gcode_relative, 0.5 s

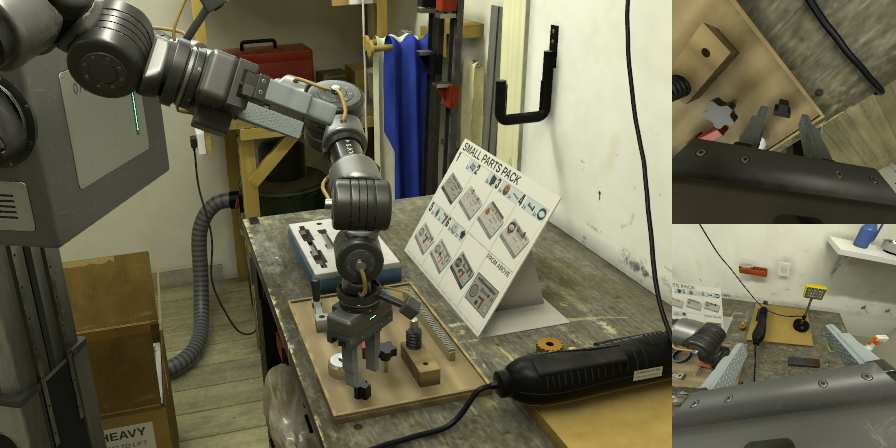R 515 -239 534, 82 37 -43, 53 -78 34, 110. L 515 -4 63, 0 0 -100, -43 -90 0, 44. Camera 729 -967 722, -23 90 -38, 97 23 -4

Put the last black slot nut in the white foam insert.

T2 G91 G1 X1.7 Y1.1 Z-24.9
